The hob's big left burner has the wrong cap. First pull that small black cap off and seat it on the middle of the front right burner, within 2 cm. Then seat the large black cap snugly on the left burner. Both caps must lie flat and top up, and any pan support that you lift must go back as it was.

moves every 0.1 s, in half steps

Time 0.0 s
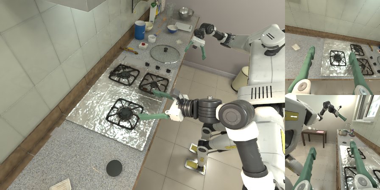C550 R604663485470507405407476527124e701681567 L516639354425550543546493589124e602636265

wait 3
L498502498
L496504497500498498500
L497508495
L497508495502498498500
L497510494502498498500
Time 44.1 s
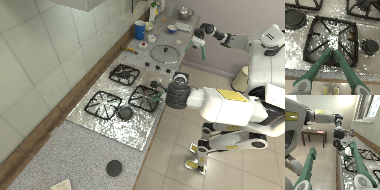C550 R604663485470507405407476527124e700681567 L537740442445580525541500591013e551638368

hold
hold
hold
hold
hold
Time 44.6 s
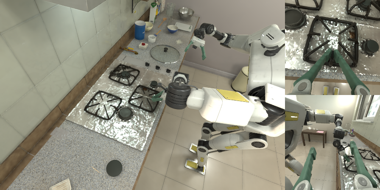C550 R604663485470507405407476527124e700681567 L537740442445580525541500591007e551638368

hold
L496486501e500484502
L489470505
L483450510
L480440513501498504500
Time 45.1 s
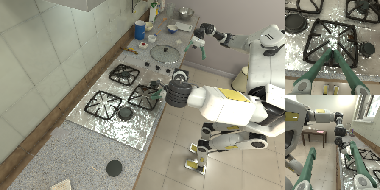C550 R604663485470507405407476527124e700681567 L535735443446581524541500591007e551634367

L487442520
L500456532
L517476557501498504500
L528492576e523500586
L537498588500498502500e530504595
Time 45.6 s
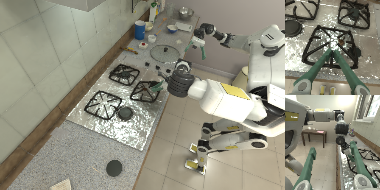C550 R604663485470507405407476527124e700681567 L537727457445580523538500592006e554629379

L538498590e536504594
L539498588502500500500e544486595
L537500582502500502500e546486589
L538508564e539502568
L537518543e528516546
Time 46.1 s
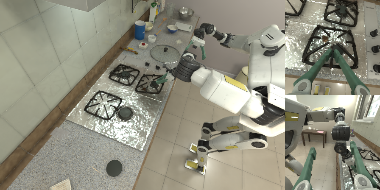C550 R604663485470507405407476527124e700681567 L547728478443579522536501593007e565629403

L535532523e516526528
L537540513500506498500e513528520
L535540509e512526516
L535538509499506496500e510526514
L529530506e505518509
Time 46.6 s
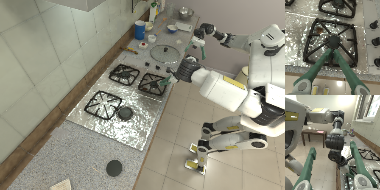C550 R604663485470507405407476527124e700681567 L555738481443579523538500593007e570636410

L518518502e503510505
L508506499e498504498
Le498500498
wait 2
L502496500500500500500
hold
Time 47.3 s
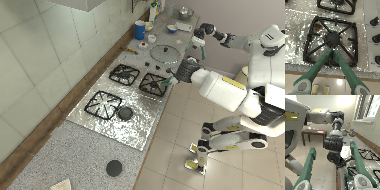C550 R604663485470507405407476527124e700681567 L557740482444579524538500592007e570638411

hold
hold
L502496500
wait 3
L502496498500500500519
L500500500
hold
hold
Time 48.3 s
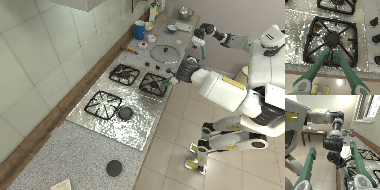C550 R604663485470507405407476527124e700681567 L557740482444579524538500592023e570638411

hold
hold
hold
L500492498
L498480500498502500500e493492491
L494462497e488488484
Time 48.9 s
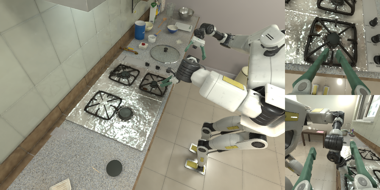C550 R604663485470507405407476527124e700681567 L557738482444580524539500592026e570637410

L493448489500500500540e486478482
L486454472500496500540e487454480
L473474448500494500540e489440476
L462490424500492500540e481436461
L454498407500490500540e475458448
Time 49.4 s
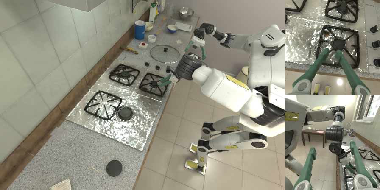C550 R604663485470507405407476527124e700681567 L551729471443579522536500593026e566625403

L449500398498488500540e466478435
L447500398498488500540e462488424
L447500398500488500540e461492416
L447500398500488500540e469490417
L449500398498488500535
